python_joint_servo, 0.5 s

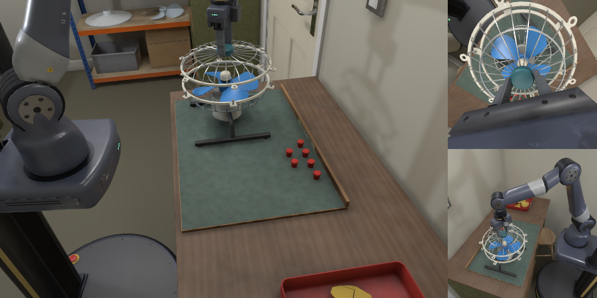R joints -33 35 70 0 74 55, 479 277 1082, 1 0 -100, 37 93 0, 47. Torso joints 553. Base. Camera 474 -633 1465, -1 77 -64, 100 -2 -4
arm.servo_j([-0.584, 0.608, 1.228, -0.004, 1.299, 0.968])
arm.gripper.move(0.047)
torso.move(0.553)
base.move(0.000, 0.000, 0.000)

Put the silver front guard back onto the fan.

arm.servo_j([-0.588, 0.606, 1.228, 0.002, 1.305, 0.979])
arm.gripper.move(0.037)
